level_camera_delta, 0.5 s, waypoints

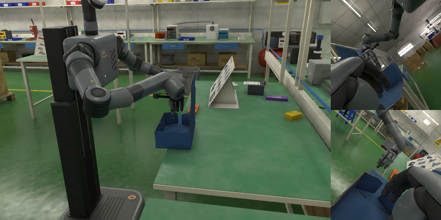R 33 503 1302, 3 98 21, 11 -21 97, 52, tips 17 13 123, 27 81 125, 6 81 125, -16 81 121. L 36 602 1636, -14 71 -69, 14 70 70, 44, tips 16 -17 124, 26 -77 125, 6 -77 125, -15 -77 121. Base. Camera 1413, -1 35 94, 100 2 0

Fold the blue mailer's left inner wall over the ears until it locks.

R517516614522505497499t500500500i500500500m500500500r500500500 L500500500500500500501t500500500i500500501m500499500r500501501 B500500500
